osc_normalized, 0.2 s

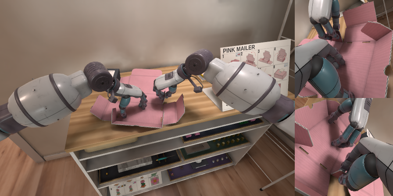R 777 -83 54, 33 -4 -94, 11 99 -1, 0, tips 21 47 153, 30 65 154, 6 66 154. L 705 66 22, 0 0 -100, -60 80 0, 79, tips 21 -9 153, 30 -109 155, 6 -107 154. Base. Head 0 41. Camera 226 0 513, 76 0 -65, 0 -100 0

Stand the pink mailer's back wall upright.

[-0.071, 0.004, -0.003, -0.023, -0.213, 0.005, 1.00, 0.000, 0.000, 0.000, 0.000, 0.000, 0.000, 0.000, 0.000, 0.000, 0.000, 0.000, 0.000, 0.000, 0.000, 0.000, -0.38, 0.000, 0.000, 0.000, 0.000, 0.000, 0.000, 0.000, 0.000, 0.000, 0.000, 0.000, 0.000, 0.000, 0.000]
